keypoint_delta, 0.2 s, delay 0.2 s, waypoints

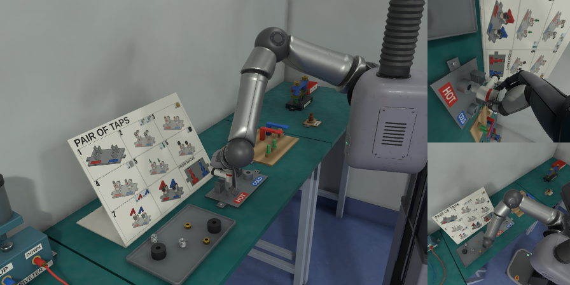R 33 543 939, 39 71 59, -84 0 54, 13, tips 13 22 104, 13 56 105, 6 38 53, -8 36 47. Base. Camera 639, -1 43 90, 100 3 0

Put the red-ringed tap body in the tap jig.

R502502501486502505508502491t501514496i502486496m500500500r500500500 B500500500
